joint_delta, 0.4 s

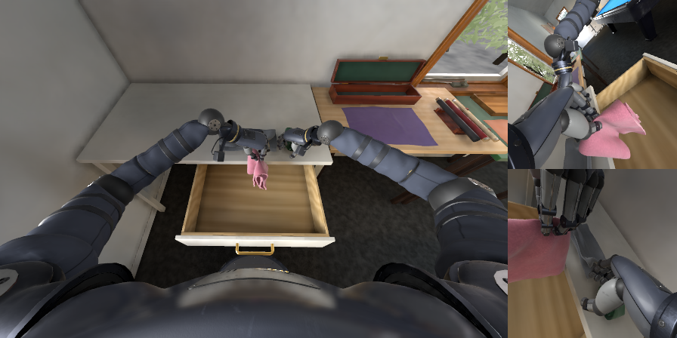R joints 51 46 -67 99 57 -47 11, 564 -136 890, 6 6 -100, 75 65 8, 43, tips 15 18 125, 21 76 125, 4 76 125, -12 76 122, -27 78 109. L joints 48 27 -56 98 78 -61 -40, 495 -24 941, 10 -20 -97, 0 98 -20, 4, tips 17 -32 125, 20 -51 126, 3 -50 126, -13 -47 121, -28 -49 109. Torso joints 740. Base. Head 0 57. Camera 120 -1 1438, 54 0 -84, 0 -100 0

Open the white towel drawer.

R578435522229840459018499t500500500i501500500m500500500r500501500l500500500 L473387448402414572493496t500479493i499513495m501506496r500500500l500499500 B500500500
